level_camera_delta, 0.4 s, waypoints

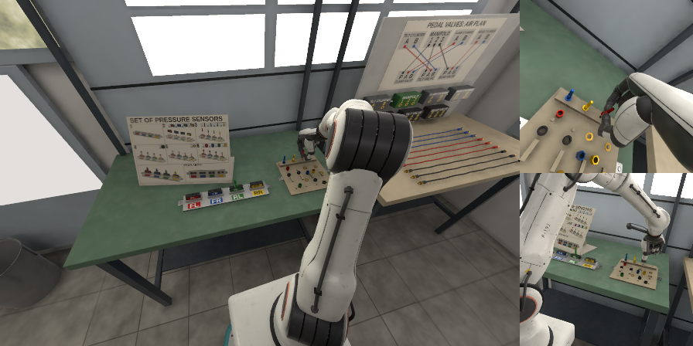R 219 588 726, -1 100 1, -23 -1 97, 0, tips 25 53 154, 27 78 156, 9 62 91, -14 58 81, -31 59 74. Base. Camera 1492, 0 70 72, 100 0 0

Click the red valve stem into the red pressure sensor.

R441455447500517500501t501507497i501492496m500501499r500502498l500500499 B500500500
